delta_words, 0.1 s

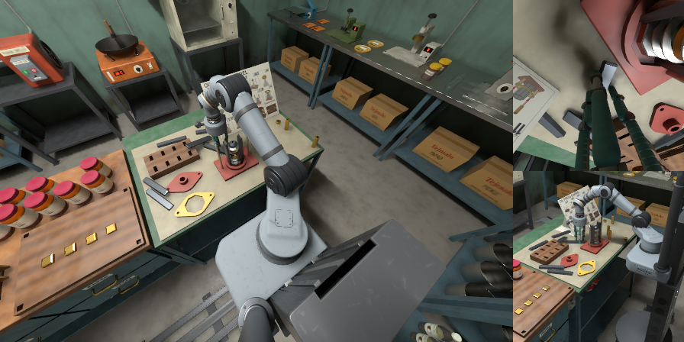R -193 718 632, 0 100 1, 61 1 -79, 42. Base. Camera 746, 0 83 55, 100 0 0

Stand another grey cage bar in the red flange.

R right 16 down 1 away 11 ccw 13 close 2 B500500500
